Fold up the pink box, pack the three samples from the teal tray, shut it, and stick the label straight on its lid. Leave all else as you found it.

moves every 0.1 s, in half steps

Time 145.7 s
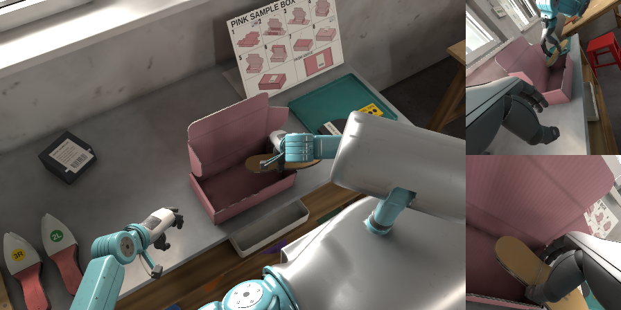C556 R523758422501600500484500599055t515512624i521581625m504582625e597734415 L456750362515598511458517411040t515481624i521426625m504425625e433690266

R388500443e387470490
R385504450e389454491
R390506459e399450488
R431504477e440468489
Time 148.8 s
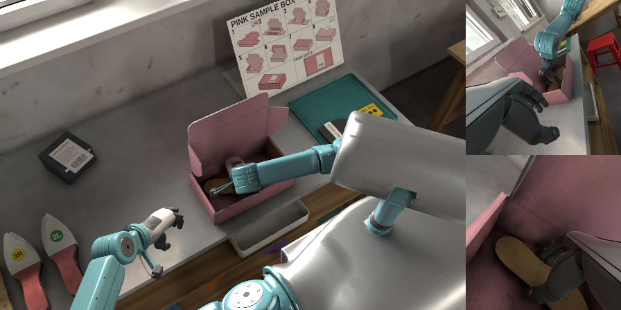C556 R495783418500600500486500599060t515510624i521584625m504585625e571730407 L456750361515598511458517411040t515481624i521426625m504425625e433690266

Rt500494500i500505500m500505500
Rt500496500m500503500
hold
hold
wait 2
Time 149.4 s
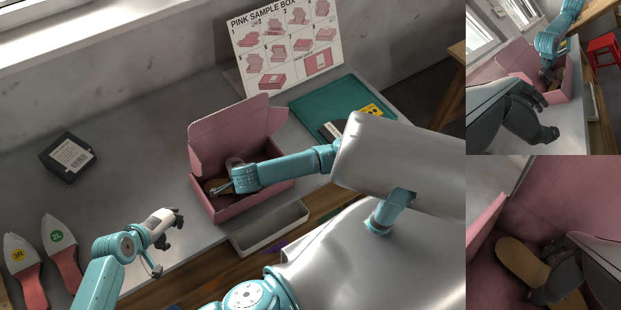C556 R495783418500600500486500599068t515506624i521588625m504588625e571730407 L456750361515598511458517411040t515481624i521425625m504425625e433690266

R505444491t500495500i500505500m500505500
R516390483t500489500i500511500m500511500
R548384484t500487500i500512500m500512500e527470540
R584412495e555470554
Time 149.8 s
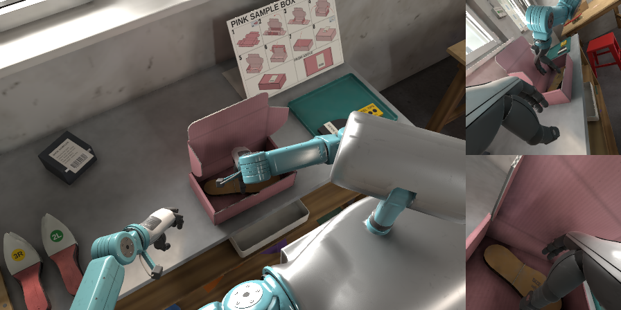C556 R501764416499600500486499599091t515494625i521600625m504599625e573726412 L456750361515598512458517411040t515481624i521426625m504425625e433690266

R612448518m500504500e587472561
R624474541e614480555
R628490554e630486542
R629496560e640484528
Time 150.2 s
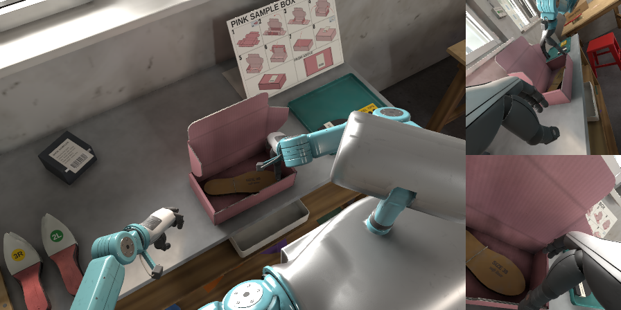C556 R527759424499600501486499599094t515492624i521601625m504601625e596722423 L456750361516598512458517411040t515481624i521426625m504425625e433690266

R630500564e646476515
R628500565e646468503
R627500563e646458489
R622500566500498498500e640452476
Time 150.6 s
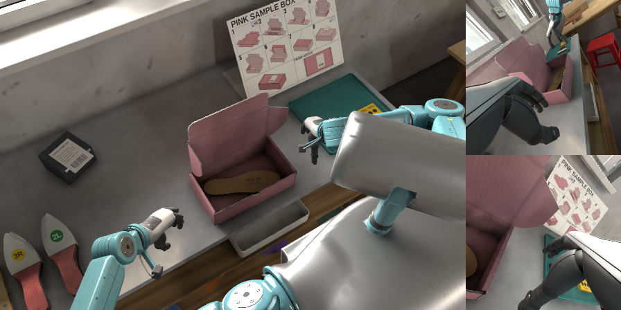C556 R554759438500600500486500599094t515492624i521601625m504601625e627716424 L456750362516598512458517411040t515481624i521426625m504425625e433690266

R599504573498484498500e622452466
R574508581498470500500
R561510588500462500500
R559512590502460500500
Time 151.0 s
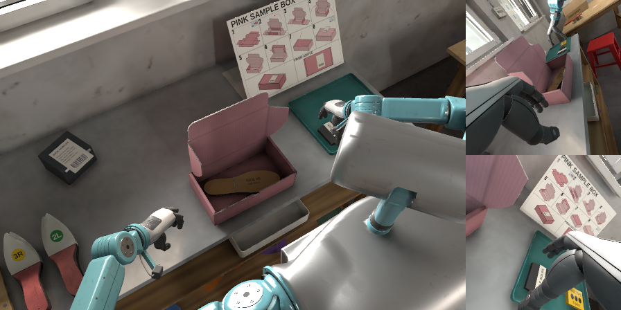C556 R570760455501600499464501593094t515492624i521601625m504601625e648706417 L456750361515598512458517411040t515481624i521425625m504425625e433690266

R561512590500460500500
R556510582500462502500
R535504553502476502500
R513500520
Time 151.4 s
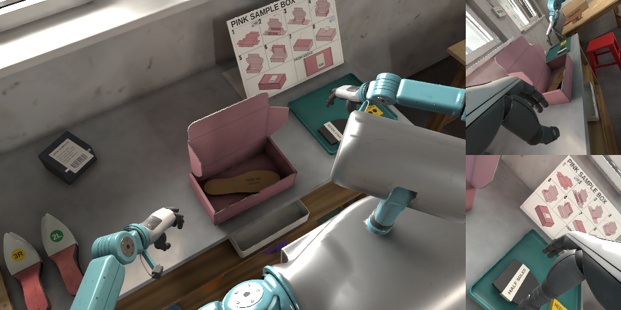C556 R579762469500600500445500584094t515492624i521601625m504601625e655700413 L456750362515598511458517411040t515481624i521426625m504425625e433690266

R500500502
hold
hold
hold
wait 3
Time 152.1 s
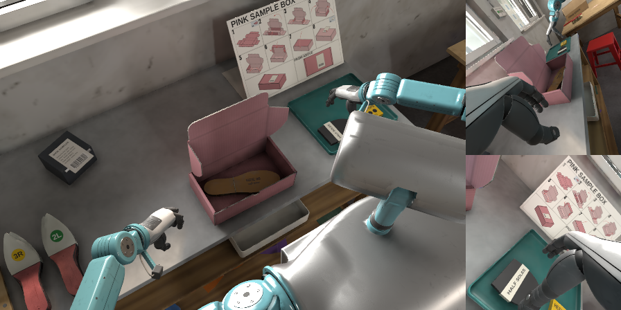C556 R579762469500600500445500584094t515492624i521601625m504601625e655700413 L456750361515598511458517411040t515481624i521426625m504425625e433690266

R498544500
R498584498
R500584498
R500560500
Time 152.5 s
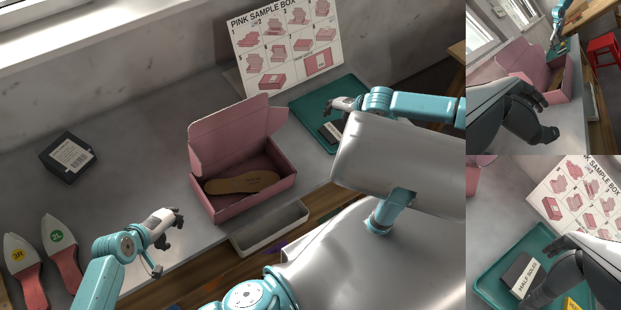C556 R579776469500600500445500584094t515492624i521601625m504601625e653705413 L456750362515598511458517411040t515481624i521426625m504425625e433690266

R500548500
R500544500
R502528500
R500510500
